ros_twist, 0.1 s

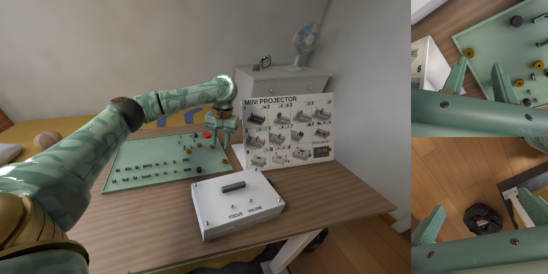R 401 -442 981, 0 0 -100, -56 83 0, 110. L 592 272 925, -1 -1 -100, -19 98 0, 37. Base. Head 36 35. Camera 184 51 1283, 66 47 -58, 58 -81 0

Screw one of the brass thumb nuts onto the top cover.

right_twist: {linear: {x: 0.000, y: 0.000, z: 0.000}, angular: {x: 0.00, y: 0.00, z: 0.00}}
right_gripper: {position: 0.110}
left_twist: {linear: {x: 0.188, y: 0.189, z: -0.014}, angular: {x: -0.02, y: 0.01, z: 1.32}}
left_gripper: {position: 0.037}
cmd_vel: {linear: {x: 0.000, y: 0.000}, angular: {z: 0.00}}
head: {pan: 0.00, tilt: 0.00}
